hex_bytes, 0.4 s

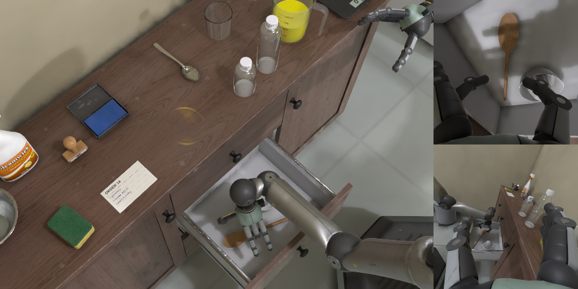R 409 1084 838, -83 7 -56, -54 -39 75, 126, tips 0 -75 145, 23 74 147, 0 74 147, -23 74 147. L 82 1575 514, 13 99 -5, -33 9 94, 57, tips 0 38 136, 23 -102 129, 0 -36 137, -23 -102 130. Camera 2017, -2 89 45, 100 2 0

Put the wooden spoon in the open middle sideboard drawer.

8008007FD7FF8008000008008008008008008008008008008008008005E28463FA4F48D083047E8008AD822800800800800724850800800800
